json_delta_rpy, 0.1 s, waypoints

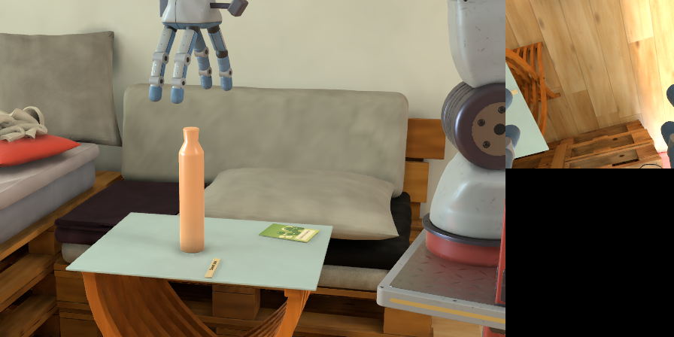R 730 164 1003, 0 0 -100, 1 100 0, 126, tips 18 -74 147, 18 74 147, -18 74 147, -18 -74 147. Base. Camera 163 1144 1159, 42 -88 -24, -90 -43 1

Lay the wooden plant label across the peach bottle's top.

{"arm": {"position": {"x": 2.2, "y": -19.1, "z": -20.0}, "rotation": {"roll": -0.2, "pitch": 0.5, "yaw": -4.5}, "grip": 0.95, "thumb": {"thumb_x": 0.0, "thumb_y": 7.0, "thumb_z": 0.0}, "index": {"index_x": 0.0, "index_y": -7.0, "index_z": 0.0}, "middle": {"middle_x": 0.0, "middle_y": -7.0, "middle_z": 0.0}, "ring": {"ring_x": 0.0, "ring_y": 7.0, "ring_z": 0.0}}, "base": {"forward": 0.1, "left": 0.0, "turn_left": 0.0}}
